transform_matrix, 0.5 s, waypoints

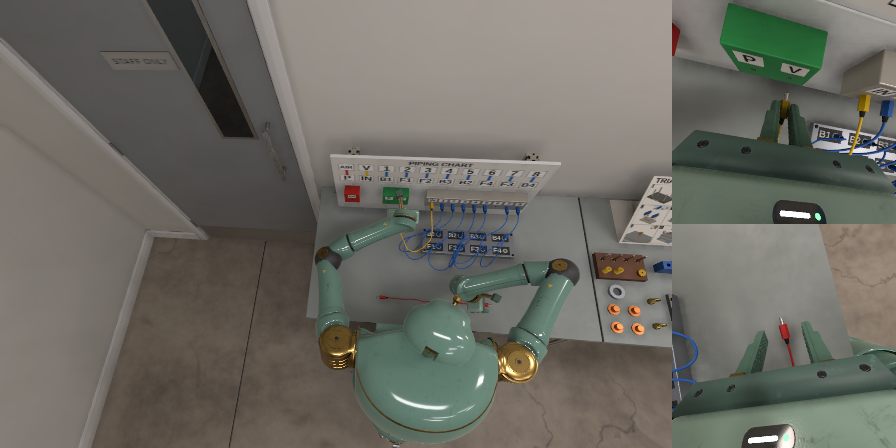R 302 -263 52, -2 -55 -83, -100 4 0, 48. L 604 59 159, 54 0 -84, 0 -100 0, 13. Base. Camera -44 139 1520, 39 11 -91, 9 -99 -8
right matrix: -0.031 -0.999 -0.023 0.302 -0.834 0.039 -0.551 -0.263 0.551 0.002 -0.834 0.052; gripper: 0.048
left matrix: 0.839 -0.002 0.544 0.604 -0.003 -1.000 0.001 0.059 0.544 -0.002 -0.839 0.159; gripper: 0.013
base: 0.000 0.000 0.000

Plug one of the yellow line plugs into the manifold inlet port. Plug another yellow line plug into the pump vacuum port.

right matrix: -0.031 -0.999 -0.023 0.302 -0.834 0.038 -0.551 -0.264 0.551 0.003 -0.834 0.052
left matrix: 0.842 0.003 0.539 0.617 0.004 -1.000 0.000 0.060 0.539 0.002 -0.842 0.160; gripper: 0.000
